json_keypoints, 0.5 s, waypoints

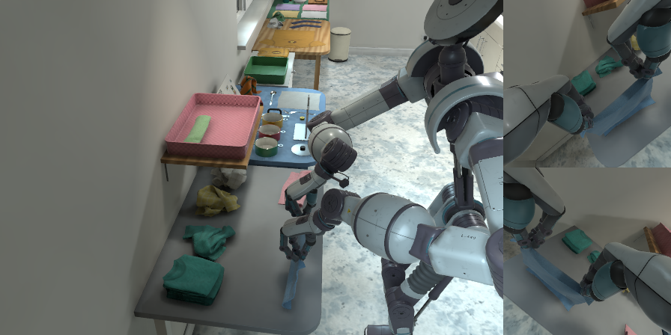R 471 185 966, -3 0 -100, 98 18 -3, 0, tips 20 47 154, 30 59 153, 6 61 155. L 468 353 963, -3 1 -100, -99 16 3, 0, tips 21 -46 154, 30 -63 155, 6 -62 154. Base. Camera 456 1285 1892, 13 -82 -56, -99 -15 -1
{"right": {"points": [474.5, 185.0, 1086.1, 461.2, 182.8, 966.4, 480.9, 186.3, 965.8], "thumb": [20.0, 46.9, 154.1], "index": [29.7, 58.7, 153.4], "middle": [5.8, 61.0, 154.6]}, "left": {"points": [471.7, 352.1, 1083.3, 458.4, 355.0, 963.7, 478.1, 351.8, 963.1], "thumb": [20.9, -46.2, 154.0], "index": [29.7, -62.6, 154.9], "middle": [6.2, -62.5, 153.9]}, "base": [0.0, 0.0, 0.000]}

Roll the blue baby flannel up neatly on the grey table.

{"right": {"points": [524.7, 185.9, 1062.4, 514.7, 182.8, 942.5, 534.6, 186.3, 942.4], "thumb": [21.8, 58.6, 150.1], "index": [29.5, 56.7, 152.5], "middle": [5.6, 57.7, 153.4]}, "left": {"points": [521.2, 353.9, 1059.5, 511.4, 357.0, 939.6, 531.1, 353.7, 939.5], "thumb": [22.3, -58.1, 150.5], "index": [29.2, -54.8, 152.3], "middle": [6.3, -61.1, 153.1]}, "base": [0.2, 0.1, 0.000]}
